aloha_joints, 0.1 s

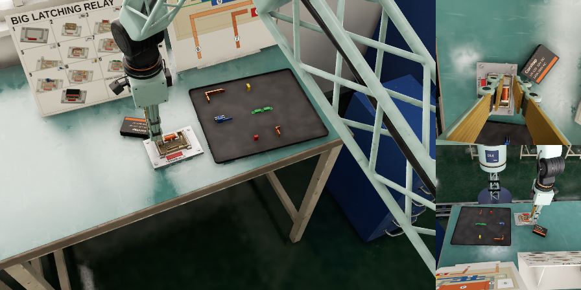R joints -18 56 90 0 34 -68, 854 266 72, 1 0 -100, 100 -7 1, 21. Torso joints 236. Camera 134 393 975, 54 -24 -81, -38 -92 2
[-0.314, 0.970, 1.574, -0.008, 0.591, -1.183, 0.12, 0.236]

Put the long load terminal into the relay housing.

[-0.260, 0.976, 1.537, 0.004, 0.630, -0.946, 0.12, 0.236]
